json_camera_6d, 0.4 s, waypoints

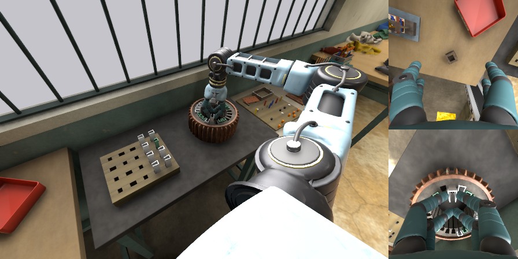R 78 -72 682, -3 69 73, -98 -18 12, 10, tips 18 -14 130, 19 12 131, -19 6 130, -19 -6 130. L -539 207 215, 0 69 72, 66 -55 52, 112, tips 19 66 131, 19 -66 131, -19 -66 131, -19 66 131. Base. Head -49 46. Camera 587, 0 -69 -72
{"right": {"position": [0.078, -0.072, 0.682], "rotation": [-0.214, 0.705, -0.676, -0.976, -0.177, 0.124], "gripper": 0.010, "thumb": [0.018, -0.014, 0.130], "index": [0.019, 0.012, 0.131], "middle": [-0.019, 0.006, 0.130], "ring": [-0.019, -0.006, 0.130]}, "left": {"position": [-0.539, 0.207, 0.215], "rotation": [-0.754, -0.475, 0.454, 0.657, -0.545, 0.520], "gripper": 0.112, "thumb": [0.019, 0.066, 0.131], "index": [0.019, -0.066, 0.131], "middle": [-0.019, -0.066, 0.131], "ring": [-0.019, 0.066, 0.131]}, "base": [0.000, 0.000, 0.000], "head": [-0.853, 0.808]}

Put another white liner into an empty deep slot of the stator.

{"right": {"position": [0.078, -0.060, 0.694], "rotation": [-0.214, 0.707, -0.674, -0.976, -0.177, 0.124], "gripper": 0.000, "thumb": [0.018, -0.006, 0.127], "index": [0.019, -0.004, 0.124], "middle": [-0.019, -0.006, 0.124], "ring": [-0.019, 0.006, 0.124]}, "left": {"position": [-0.539, 0.207, 0.216], "rotation": [-0.754, -0.475, 0.454, 0.657, -0.545, 0.521], "gripper": 0.112, "thumb": [0.019, 0.066, 0.131], "index": [0.019, -0.066, 0.131], "middle": [-0.019, -0.066, 0.131], "ring": [-0.019, 0.066, 0.131]}, "base": [0.000, 0.000, 0.000], "head": [-0.851, 0.807]}
